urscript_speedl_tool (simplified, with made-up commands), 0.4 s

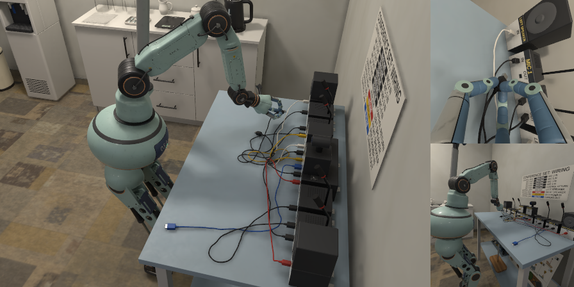R 291 955 1440, 78 54 31, 56 -42 -71, 6, tips 0 -16 145, 3 2 139, -11 8 144. Base. Camera 1027, 0 62 78, 100 0 0

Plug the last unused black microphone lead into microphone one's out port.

speedl(in_tool([0.007, 0.034, 0.062, -0.56, -0.29, 0.38]), a=5)
rq_move(255)
set_thumb([0.000, 0.000, 0.000])
set_index([0.000, 0.000, 0.000])
set_middle([0.001, -0.003, -0.001])
set_base([0.000, 0.000, 0.000])
